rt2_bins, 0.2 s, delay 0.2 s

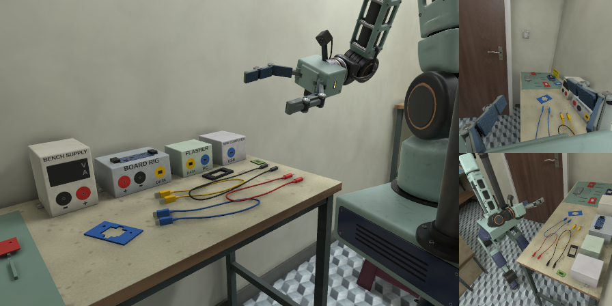R 297 184 272, -7 99 -15, 93 12 35, 138. Camera -280 525 340, 88 -39 -28, -42 -91 -4

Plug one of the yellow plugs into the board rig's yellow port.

0 133 132 124 125 132 128 79
